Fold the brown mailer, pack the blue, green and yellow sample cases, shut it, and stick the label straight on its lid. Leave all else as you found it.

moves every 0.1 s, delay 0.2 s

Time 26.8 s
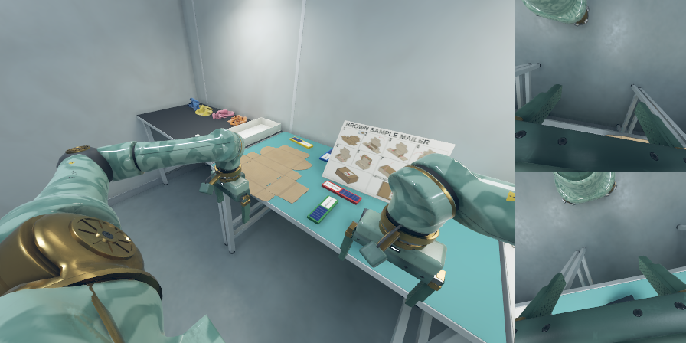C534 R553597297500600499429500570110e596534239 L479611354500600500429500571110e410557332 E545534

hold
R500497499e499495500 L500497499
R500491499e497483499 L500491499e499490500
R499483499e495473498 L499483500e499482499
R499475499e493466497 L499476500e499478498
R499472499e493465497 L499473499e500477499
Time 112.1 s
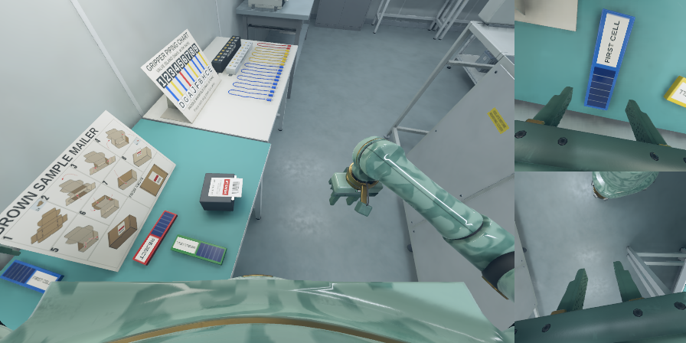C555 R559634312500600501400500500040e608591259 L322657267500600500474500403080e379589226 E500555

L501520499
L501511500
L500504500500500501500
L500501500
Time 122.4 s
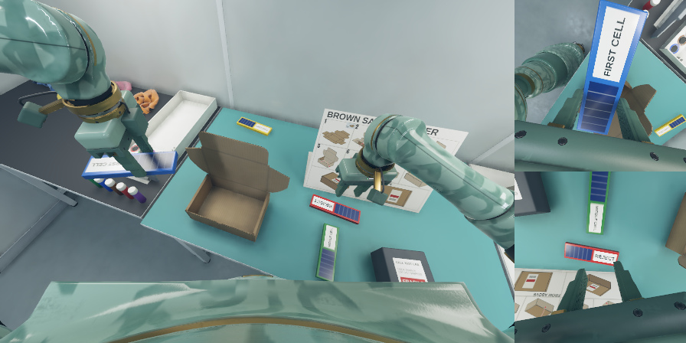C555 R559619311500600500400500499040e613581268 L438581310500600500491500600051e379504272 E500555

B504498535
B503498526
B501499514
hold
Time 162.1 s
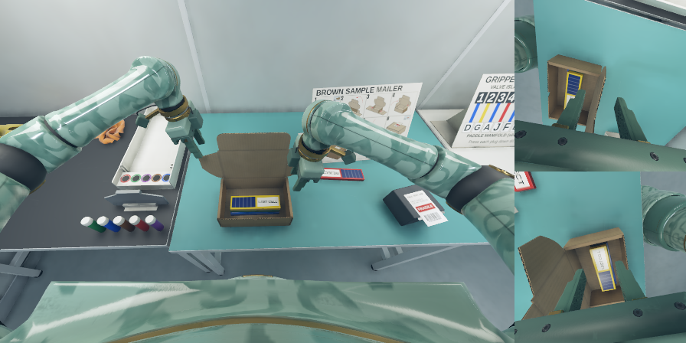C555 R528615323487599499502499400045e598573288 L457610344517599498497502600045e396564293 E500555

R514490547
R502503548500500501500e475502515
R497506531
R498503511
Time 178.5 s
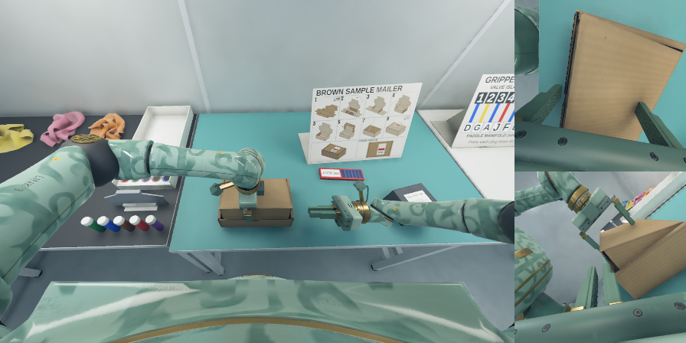C555 R536638306400500500500548588009e612576273 L492646317500600507500493600110e423570302 E500555

L500510496496500500500
L499510497496500500500
L499509497496500500500
L500506498
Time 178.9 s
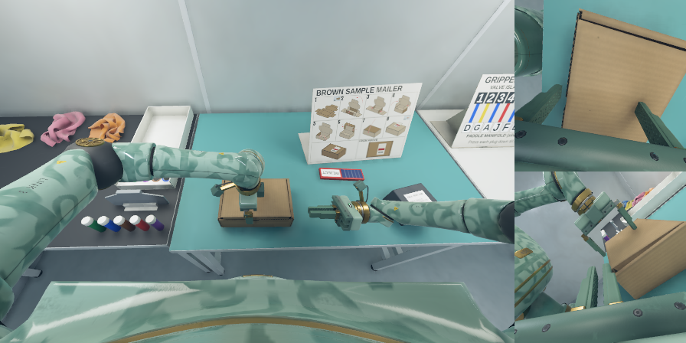C555 R536638306400500500500548587009e612576273 L492649317500600503500497600110e424572301 E500555

hold
hold
hold
R520495497498506501509 L490483497497498500500
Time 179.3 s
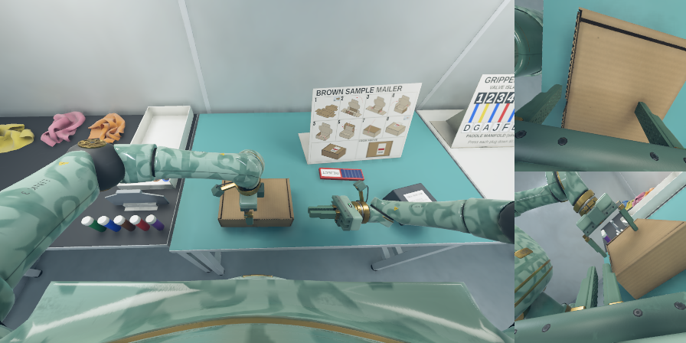C555 R536638306400500500500548588009e612576274 L492650317500600503499497600110e424572301 E500555

R540489494496512502518 L480463497497495500484e475473506
R549486491495515502500 L471456499498490499500e467467504
R548487491495515503526 L464464498498484500461
R548488491495514503500 L456476499499477500500
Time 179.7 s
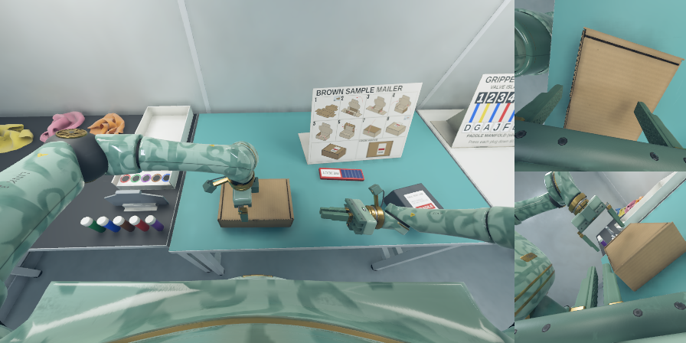C555 R549635304401499514512553584009e620571265 L485638316500600501492499600094e415564302 E500555

R548489492495514502519 L452484500499472500476
R549491492495515502500 L449488499499469500500
R549494491495515503500 L448490498499468501483
R550497491495515503500 L447491499499468501500
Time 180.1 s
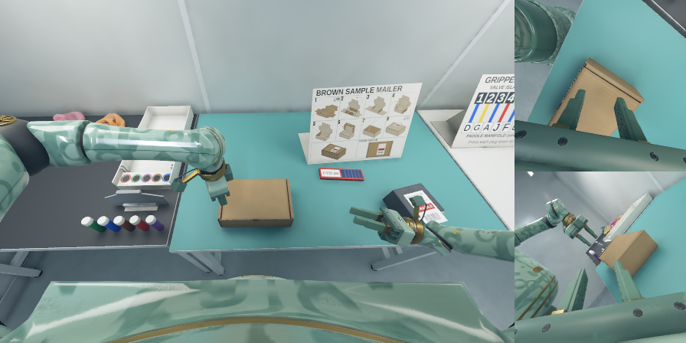C555 R573630300407498538529560574040e628565253 L463630316501600501450500587030e397556297 E500555

R551499491495515503500 L447491500499467500500
R550501491495515503500 L447491500499467500500
R550502491495515502500 L448491499500468500500
R551503491495516502500 L448491499500468501500
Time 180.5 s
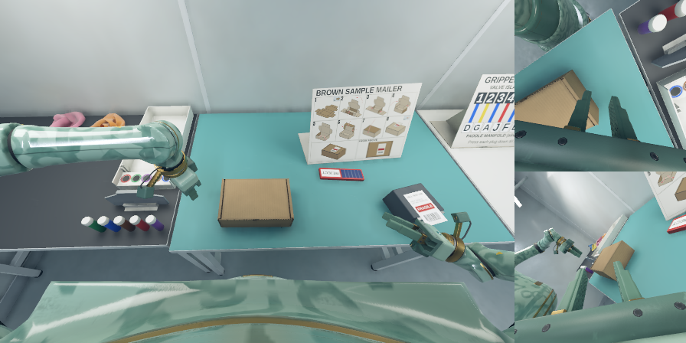C555 R595630296418498557542567562040e631562245 L441626316501600500416500554028e381550285 E500555

R548502491495515502500 L449491500499468501500
R530502495497509502500 L449491500499468500500
L452492500500471500500
L469496500500482500500
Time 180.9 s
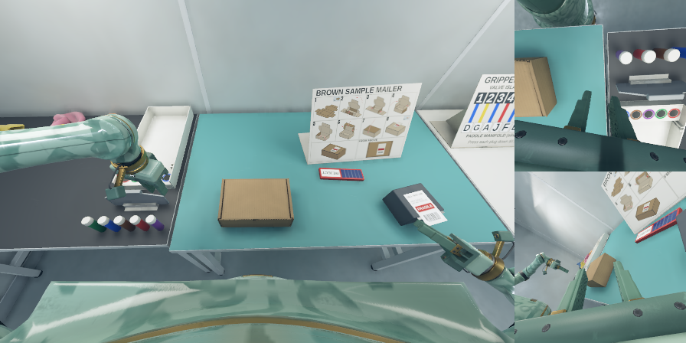C555 R611631293429500570549571551040e632561241 L419622316500600500401500510028e369546270 E500555

L488498500
R500500500 L499500500500499501500
hold
hold
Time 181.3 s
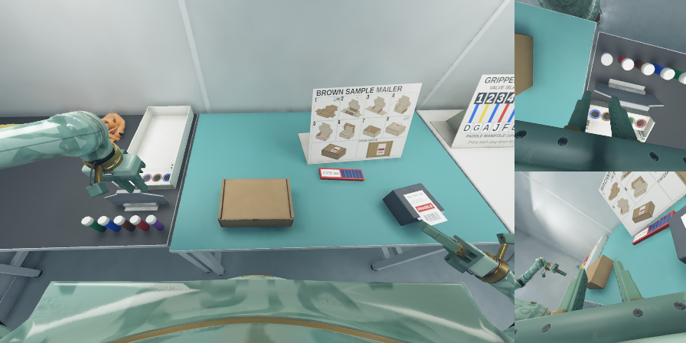C555 R611631294429500570549571551040e632562241 L414622316500600501400500499028e366545265 E500555

hold
hold
hold
R499500500 L501499501
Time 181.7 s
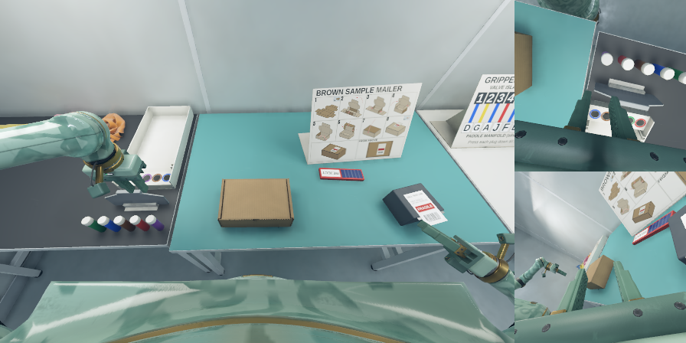C555 R611631294429500570549571551040e632562241 L414622316500600501400500499028e367545265 E500555

hold
L500500500
hold
hold
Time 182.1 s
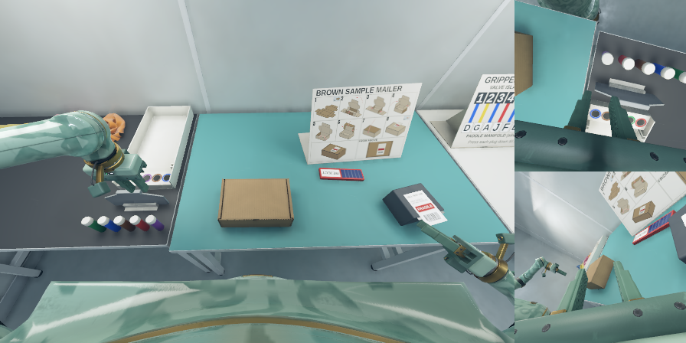C555 R610631294429500570549571551040e632562241 L414622317500600501400500499028e367545265 E500555

B500498499
B500491499
B500480500
B500470501
B500463500
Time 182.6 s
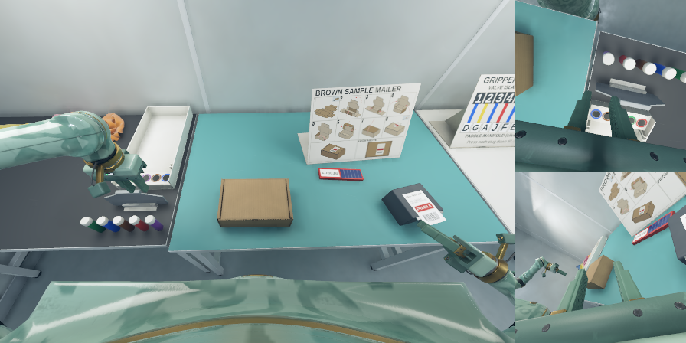C555 R611631294429500570550571550040e633562241 L415622317500600501400500499028e368545265 E500555

B500457500
B500454500
B501454500
B501456500
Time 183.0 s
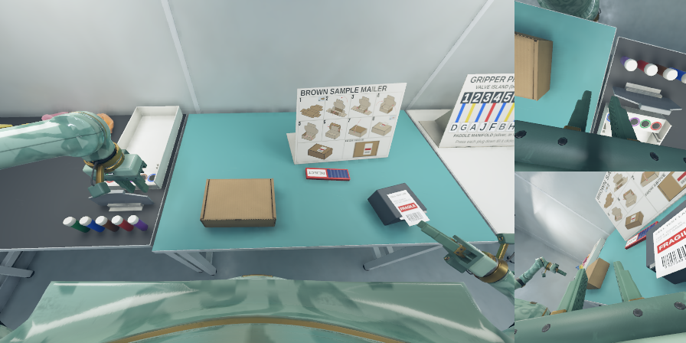C555 R610631294429500570549571551040e635562241 L414622317500600501400500499028e369545265 E500555

B500460500
B500468500
B500478500
B500488500
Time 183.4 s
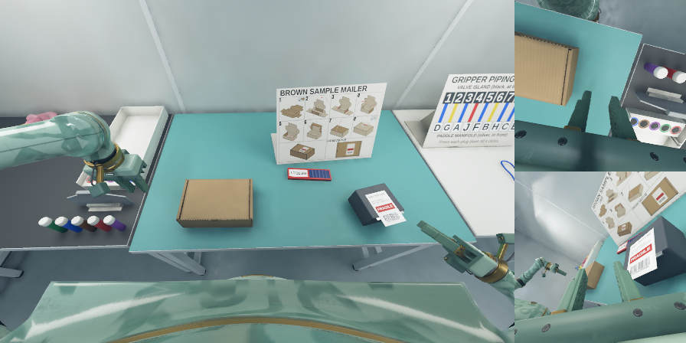C555 R610631294429500570549571551040e632562241 L414622317500600500400500499028e367545265 E500555

R497499500
hold
hold
hold
